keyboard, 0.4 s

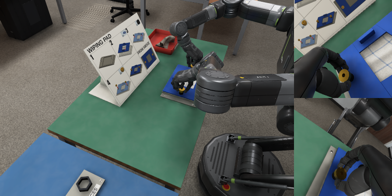R 253 667 912, 0 100 1, 88 1 -47, 22, tips 15 28 124, 24 65 125, 6 64 125, -10 41 62, -21 39 56. L 171 668 727, 0 100 -1, 88 0 -47, 21, tips 15 -29 124, 24 -66 125, 7 -65 125, -10 -40 62, -21 -39 55. Base. Camera 720, 0 71 71, 100 0 0

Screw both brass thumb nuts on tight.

R> e35 x15 thumb 0 3 -1 index 0 -2 0 middle 0 -1 -1 ring 0 0 -3 little -1 0 -2 L> d1 f1 e35 x15 ring 0 0 -2 little -1 0 -2
